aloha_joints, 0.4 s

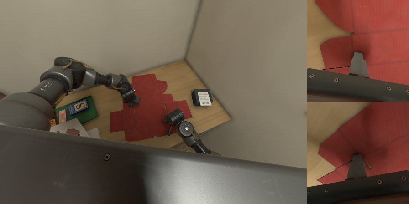R joints 5 6 -42 96 2 -87 40, 403 -75 797, 21 0 -98, 0 100 0, 0. L joints 67 24 -117 82 -44 -25 -35, 513 211 797, 21 0 -98, 0 -100 0, 0. Torso joints 888. Base. Head 8 60. Camera 113 9 1567, 49 7 -87, 14 -99 0
[1.178, 0.411, -2.048, 1.423, -0.771, -0.442, -0.607, 0.00, 0.091, 0.110, -0.739, 1.680, 0.042, -1.517, 0.706, 0.00, 0.888, 0.000, 0.000, 0.000, 0.136, 1.053]

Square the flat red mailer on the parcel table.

[1.174, 0.286, -2.024, 1.190, -0.782, -0.327, -0.663, 0.00, 0.090, 0.148, -0.913, 1.724, 0.101, -1.537, 0.821, 0.00, 0.887, 0.000, 0.000, 0.000, 0.137, 1.053]
